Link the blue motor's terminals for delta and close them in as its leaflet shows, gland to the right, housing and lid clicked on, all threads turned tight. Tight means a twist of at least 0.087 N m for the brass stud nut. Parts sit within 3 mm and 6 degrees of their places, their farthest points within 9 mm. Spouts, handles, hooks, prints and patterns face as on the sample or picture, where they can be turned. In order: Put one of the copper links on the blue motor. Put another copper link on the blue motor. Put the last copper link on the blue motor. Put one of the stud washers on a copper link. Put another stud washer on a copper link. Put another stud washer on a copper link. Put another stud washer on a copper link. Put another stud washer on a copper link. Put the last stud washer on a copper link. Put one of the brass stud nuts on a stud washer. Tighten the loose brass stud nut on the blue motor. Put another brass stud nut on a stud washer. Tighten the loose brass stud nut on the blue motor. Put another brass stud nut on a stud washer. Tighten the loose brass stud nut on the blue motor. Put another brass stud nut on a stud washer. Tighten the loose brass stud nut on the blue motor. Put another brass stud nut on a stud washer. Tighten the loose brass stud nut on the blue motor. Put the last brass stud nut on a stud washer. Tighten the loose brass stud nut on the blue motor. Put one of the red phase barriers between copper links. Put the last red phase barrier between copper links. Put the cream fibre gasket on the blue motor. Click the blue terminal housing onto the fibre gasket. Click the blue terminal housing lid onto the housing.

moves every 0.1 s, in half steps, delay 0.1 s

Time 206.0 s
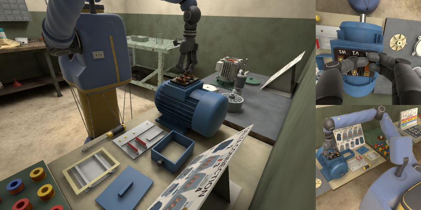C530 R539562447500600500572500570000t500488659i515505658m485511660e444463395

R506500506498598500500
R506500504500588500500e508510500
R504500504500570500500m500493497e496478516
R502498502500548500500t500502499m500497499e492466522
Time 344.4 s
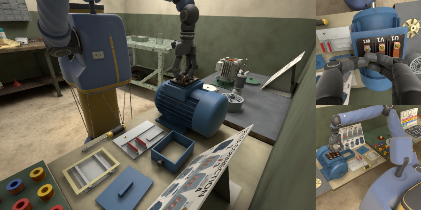C530 R533561427501600500582500557000t500489660i515499656m485513662e430452392

hold
Rt500523483i500490493m500473483
hold
hold
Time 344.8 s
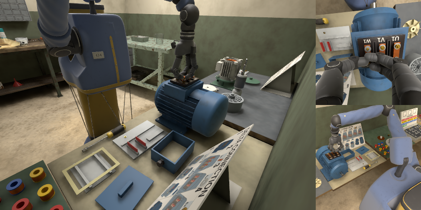C530 R533561426501600500579500562000t500490660i515500656m485514662e430452393

R502500506500514500500
R502500506500526500500e504498504
R502500506500520500500
hold
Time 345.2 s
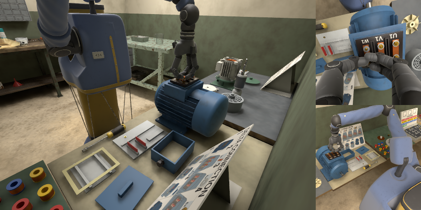C530 R533561427501600500585499552000t500490660i515500656m485514662e430451393

hold
R500498502i500489492m500472481
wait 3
Rt500520486i500491494m500476485
R500498504t500509495i500496498m500489495
Rt500499500i500501500m500501500
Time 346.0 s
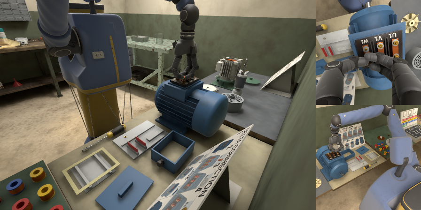C530 R533561427501600500586499552000t500489660i515499657m485514663e429451393

Rt500498500i500502500m500502500
R500500504t500496500i500504500m500504500
Rt500494499i500509500m500506499
Ri500512502m500503499
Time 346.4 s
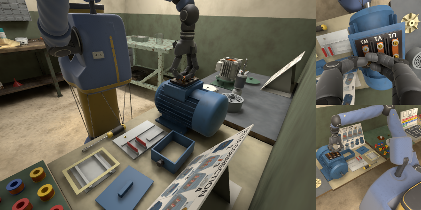C530 R533561427501600500586499551000t500487660i515502657m485516663e430451393

Ri500511502m500499498
Rt500499499i500507502
Rt500500499
Ri500502501
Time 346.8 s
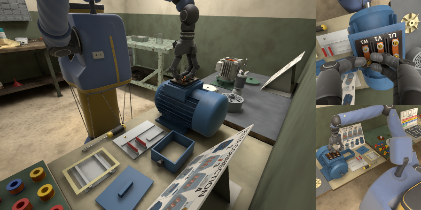C530 R533561427501600500586499551010t500483659i515514659m485516661e430451393

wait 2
R500490504
R498482502
R488476496
R472474488t500497500i500504500m500503499
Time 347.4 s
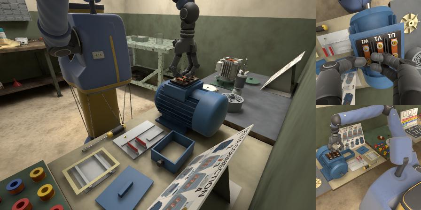C530 R532559427501600500586499551010t500483658i515515660m485516661e429450393

R450482479500496500500
R434494469500492500500m500502500e440492467
R417506459500490502500e427496459
R407512455500488502500e417502453
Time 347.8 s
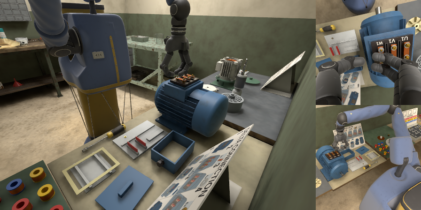C530 R521557421501600500584499554016t500480659i515519660m485518660e419448388

R401524451500486502500e413510449
R401530451500484502500e413514451
R405538455500484502500e417520453
R409546457500486502500e421526455
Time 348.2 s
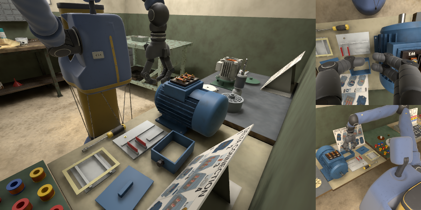C530 R499563410501600500577499563016t500480659i515519660m485518660e400449378

R415552459498486500500e427532457
R417560459498486500500e431536457
R423568463500486502500e441542459
R430578467500484502500e449546461
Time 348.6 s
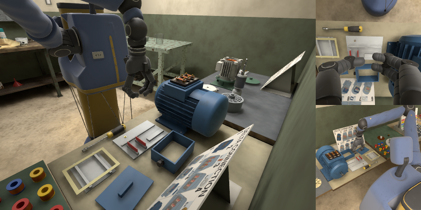C530 R479577399501600500569500572016t500480659i515519660m485518660e380457367

R440584473500484502500e459550463
R448590477500486500500e469556464
R456600479498486500500e481560464
R464602485498486500500e494562468
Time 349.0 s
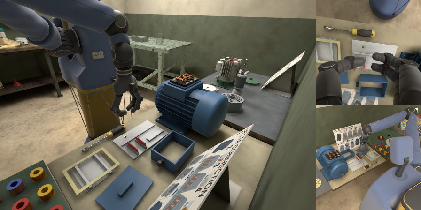C530 R468595394501600500562499579016t500480659i515519660m485518660e374465361

R476592490500488500500e504556474
R486578494500492500500e510552478
R494564500498496500500
R498550502
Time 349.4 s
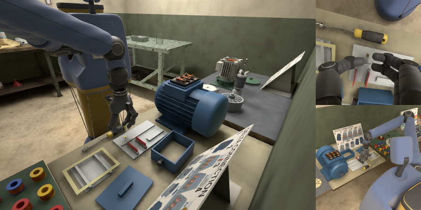C530 R464614392500600500555500583016t500480659i515519660m485518660e374477356

R500532502
R498518502
R500506502
hold
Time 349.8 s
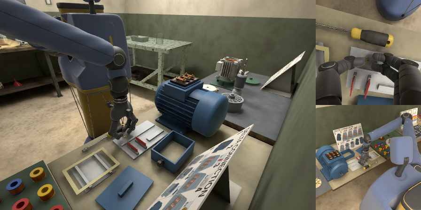C530 R463621392500600500555500583016t500480659i515519660m485518660e377482354

hold
hold
R498506502
R498514502
R498516502
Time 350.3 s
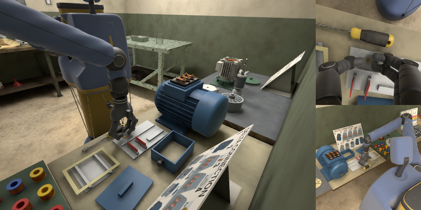C530 R463622392500600499555500583016t500480659i515519660m485518660e377483353

R500510504
R500504504
R500500502
hold
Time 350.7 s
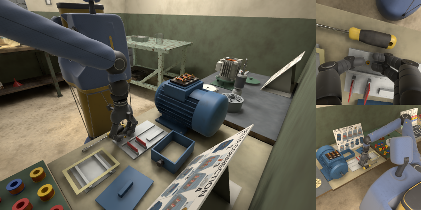C530 R463625392500600499555500583016t500480659i515519660m485518660e378485353

R500500502
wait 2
R500498502t500505500i500496500m500496500
Rt500506500m500495500
Ri500496500
Rt500504500i500495500m500495500
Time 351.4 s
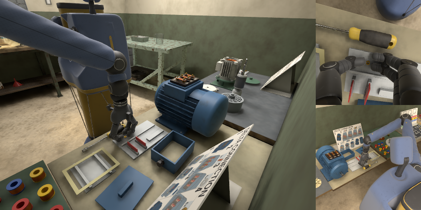C530 R463625392501600499555500583010t500484658i515516660m485516660e378485353

R500500502t500503500m500495500
Rt500503500i500496500
R500498502t500498500i500495500m500501500
hold
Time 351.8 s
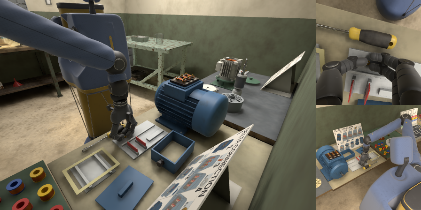C530 R463625392501600499555500583002t500487659i515511660m485512660e378485353

Rt500500499i500501500m500499499
Rt500503499i500501499m500497499
Rt500504499i500500499
hold
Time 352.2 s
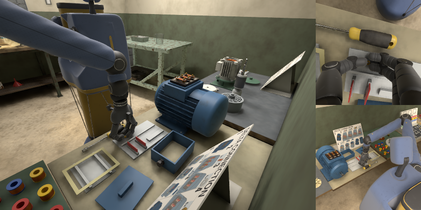C530 R463625392500600499555500583002t500486658i515510659m485512660e378485353

Rm500497499
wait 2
R500492502
R500482502
R500468504
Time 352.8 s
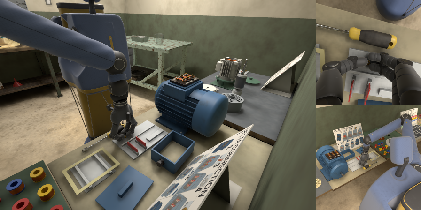C530 R463624392500600499555500583001t500487658i515509659m485512660e378485353

R500456504500498500500
R502440504500482500500
R504426504500462500500e480452518
R506412506500440500500e480438526
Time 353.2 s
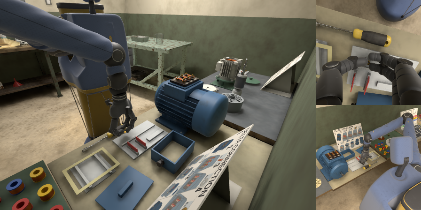C530 R463614392501600499547500588001t500487658i515509659m485512660e373477356

R508400508500422502500e480434530
R512396510500412502500e482434532
R516398510500412502500e484436532
R518398512500412500500e489436536
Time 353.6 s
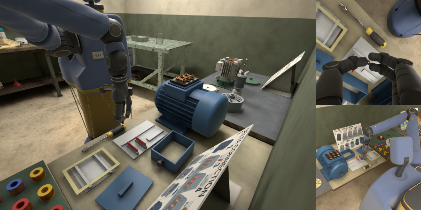C530 R465593393501600499491501600001t500487658i515509659m485512660e370462363

R522400516500412500500e493438538
R526402520500412502500e501440542
R530404522500414502500e507442544
R534406523500414500500e511442546
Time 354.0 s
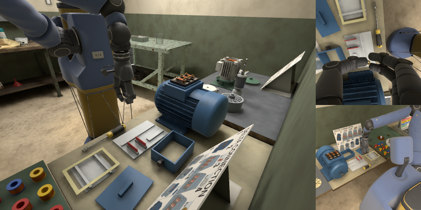C530 R470572396500600499432501573001t500487658i515509659m485512660e370448373

R538408525500412500500e515444548
R544410529500412500500e523446550
R548414533500412500500m500495498e529448554
R555418537500412500500e535448557
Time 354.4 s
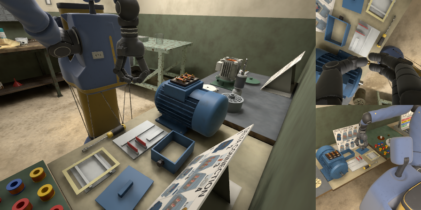C530 R477555401501600500403501525001t500487658i515509659m485512660e372438381

R559426541500412500500e541452559
R565432543500412500500e549456559
R571440545500412500500e553460561
R575452549500412500500e561466563
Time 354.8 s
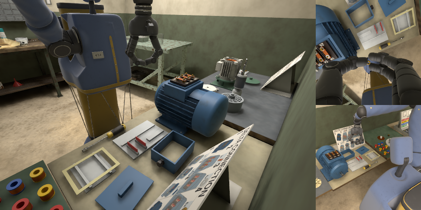C530 R490539409500600499408500460001t500487659i515509659m485512661e381427395

R579464553500412500500e565470563
R583480557500412498500e571478561
R585496555500412498500e575486557
R581518553502412498500e577498549
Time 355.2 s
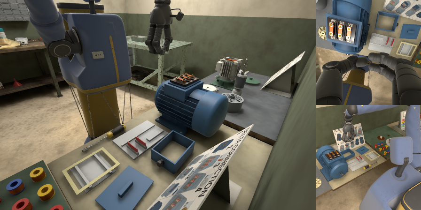C530 R507531419500600499452499412001t500487659i515509659m485512661e396419410

R577538551502412500500e579506543
R565560543500412498500
R551574535500416498500
R530576524500430498500
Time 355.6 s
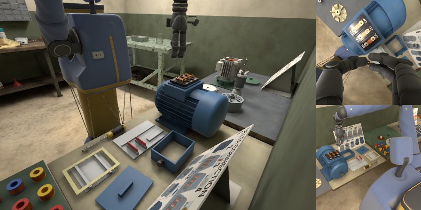C530 R525541430499600499523500403001t500487659i515509659m485512661e417420422

R518570514500450498500
R508558508502474498500
R504546506
R500530504500500498500
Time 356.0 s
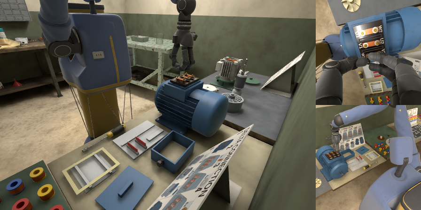C530 R529554433499600500552500414001t500487659i515509659m485512661e423423422

R500518504
R500506504
hold
hold
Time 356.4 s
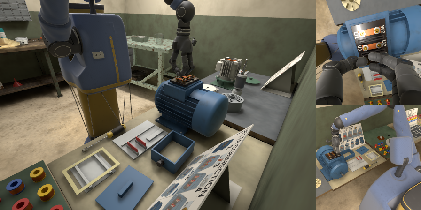C530 R529559433500600500552500415001t500487659i515509659m485512661e424425420

R498504502
R498510502
R498508502
R500504504
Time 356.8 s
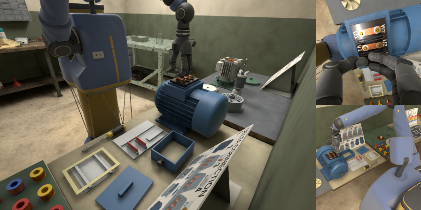C530 R529560433500600500552500414001t500487659i515509659m485512661e425426420

hold
hold
R500498502
hold
hold
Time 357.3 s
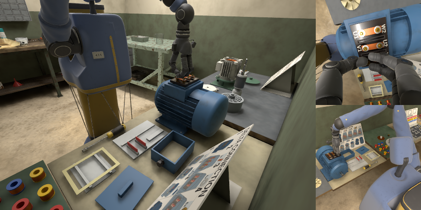C530 R529561433500600500552500414001t500487659i515509659m485512661e425426420

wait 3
R500500502
hold
R500502504
hold
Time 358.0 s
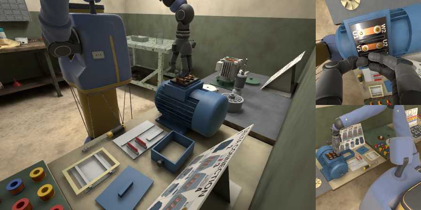C530 R529561433500600500552500414001t500487659i515509659m485512661e425426419

R500500504
hold
hold
R502500502500522500500t500504499i500498500m500493496
R502500500500548500500t500504498i500498499
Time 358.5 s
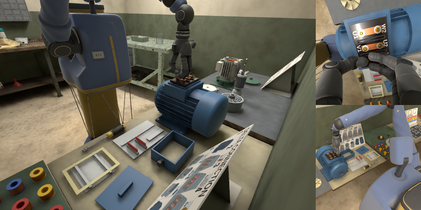C530 R529561433500600500547500412001t500487659i515509659m485512661e425427418

R502500498500576500500
R502500496500596500500e505530460
R500500496500606500500t500505498i500499500m500492496
R498500496498606500500
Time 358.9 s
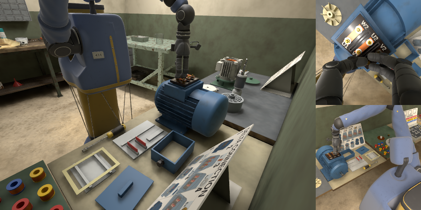C530 R529561432501600500483500401000t500487659i515507658m485512661e425432410

R498500496500604500500
R496500498500602500500
R494500498500604500500e505534464
R494502500498602502500
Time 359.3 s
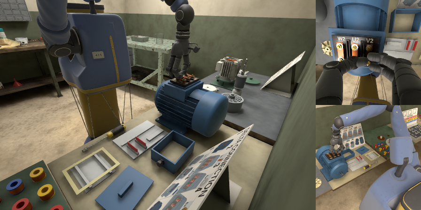C530 R528561430501600500420501441000t500487659i515506658m485512661e425439402

R494502500498602502500
R494502502500600500500e503534466
R492500502500602500500
R492500504500602500500
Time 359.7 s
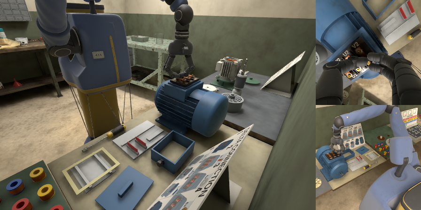C530 R527561430501600500401501512000t500487660i515506658m485512661e425446395

R494502506500602502500e506534474
R494502506500598502500
R494502508500598502500
R494502508500596502500e508530478
